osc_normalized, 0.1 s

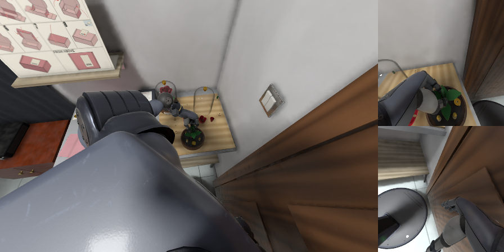R 153 -164 807, -43 0 -90, 89 15 -43, 96, tips 15 -12 123, 21 106 124, 4 106 125, -13 107 122, -28 104 102. L 312 289 924, -19 -43 -88, -94 34 4, 2, tips 15 -35 124, 15 -61 126, 7 -44 68, -10 -41 60, -22 -41 55. Base. Head 51 60. Camera 92 52 1537, 31 38 -87, 77 -63 0

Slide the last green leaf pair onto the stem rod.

[0.000, 0.000, 0.000, 0.000, 0.000, 0.000, -1.00, 0.000, 0.000, 0.000, 0.000, 0.000, 0.000, 0.000, 0.000, 0.000, 0.000, 0.000, 0.000, 0.000, 0.000, 0.000, 0.001, 0.001, -0.010, 0.000, 0.000, 0.000, 1.00, 0.000, 0.000, 0.000, 0.000, 0.000, 0.000, 0.000, 0.000, 0.000, 0.000, 0.000, 0.000, 0.000, 0.000, 0.000, 0.000, 0.000, 0.000, 0.000, 0.000]
